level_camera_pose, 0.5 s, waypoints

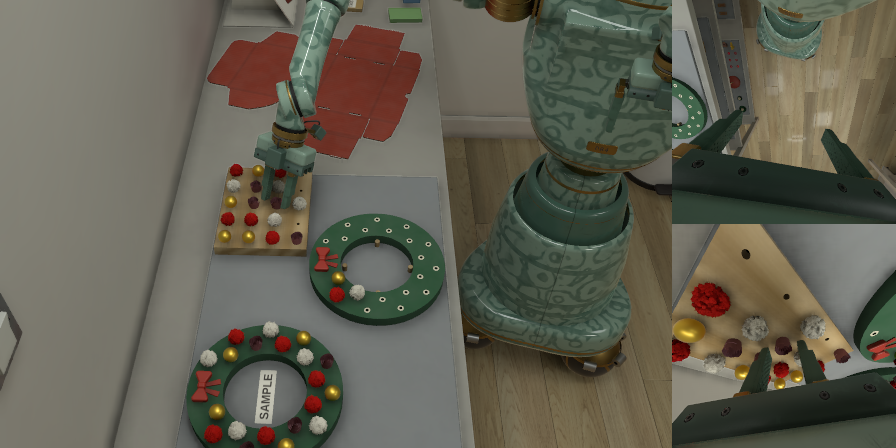R -118 1047 1026, -22 90 -37, 86 0 -52, 37. L 521 793 936, 0 100 0, 96 0 -28, 110. Base. Camera 1105, 0 74 67, 100 0 0
R470762507478590463586500448037 L630698484500600500596500472110 B500500500

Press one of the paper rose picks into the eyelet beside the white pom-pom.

R470763507478591464586500448031
